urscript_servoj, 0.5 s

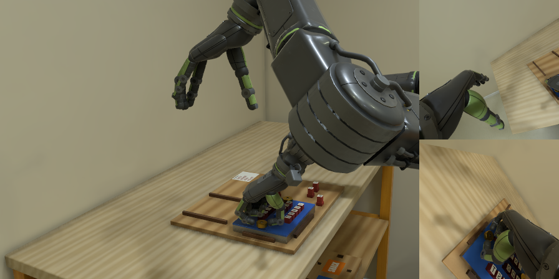R joints 86 10 -102 106 47 -84 91, 441 44 35, -1 -11 -99, 99 16 -3, 16, tips 17 25 106, 17 69 108, 6 43 74, -10 40 66, -22 40 59. L joints 116 58 -73 109 -93 100 -130, 442 255 369, 0 0 -100, -100 0 0, 96, tips 15 12 123, 21 -106 124, 4 -106 125, -13 -107 122, -28 -104 102. Torso joints 421. Base. Camera 147 936 515, 40 -87 -27, -91 -41 -5
servoj([1.5017, 0.1762, -1.7818, 1.8495, 0.8139, -1.4741, 1.5948]) # right
rq_move(213) # right
set_thumb([0.017, 0.025, 0.106]) # right
set_index([0.017, 0.069, 0.108]) # right
set_middle([0.006, 0.043, 0.074]) # right
set_ring([-0.010, 0.040, 0.066]) # right
set_little([-0.022, 0.040, 0.059]) # right
servoj([2.0261, 1.0051, -1.2662, 1.9024, -1.6219, 1.7398, -2.2645]) # left
rq_move(0) # left
set_thumb([0.015, 0.012, 0.123]) # left
set_index([0.021, -0.106, 0.124]) # left
set_middle([0.004, -0.106, 0.125]) # left
set_ring([-0.013, -0.107, 0.122]) # left
set_little([-0.028, -0.104, 0.102]) # left
set_torso([0.421])
set_base([0.000, 0.000, 0.0000])

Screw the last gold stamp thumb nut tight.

servoj([1.4992, 0.1674, -1.7793, 1.8456, 0.8178, -1.4927, 1.6122]) # right
rq_move(255) # right
set_thumb([0.018, 0.039, 0.102]) # right
set_index([0.019, 0.052, 0.102]) # right
set_middle([0.006, 0.043, 0.071]) # right
set_ring([-0.010, 0.040, 0.062]) # right
set_little([-0.021, 0.039, 0.057]) # right
set_base([0.000, 0.000, -0.0001])
